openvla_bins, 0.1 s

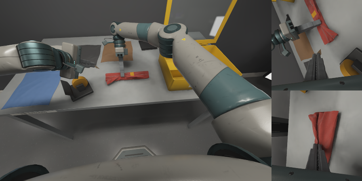R -87 -104 689, 5 92 39, -8 -38 92, 2. L -229 -135 549, 18 -16 97, -22 96 19, 1. Base. Head -6 54. Camera 1386, 0 -58 -82

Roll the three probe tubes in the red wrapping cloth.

128 128 128 128 128 128 0 139 132 134 129 122 117 1 128 128 128 128 128
